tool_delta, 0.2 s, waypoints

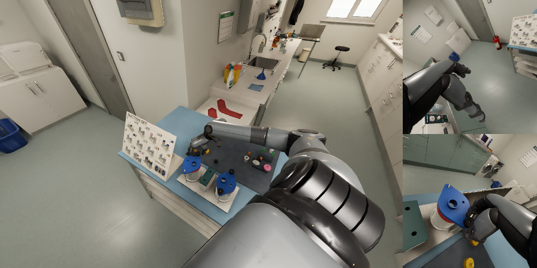R -17 661 506, 2 100 2, -100 2 -3, 33, tips 17 22 124, 26 71 125, 6 71 125, -13 40 66. L -577 225 -126, 0 100 0, 62 0 -79, 96, tips 17 13 122, 29 -106 123, 6 -107 125, -18 -107 121. Base. Head -38 45. Camera 826, 0 71 71, 100 0 0

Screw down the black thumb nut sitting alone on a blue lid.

R500501499498501469499t500500500i500501499m500501499r500500499 L500500500 B500500500 E500500
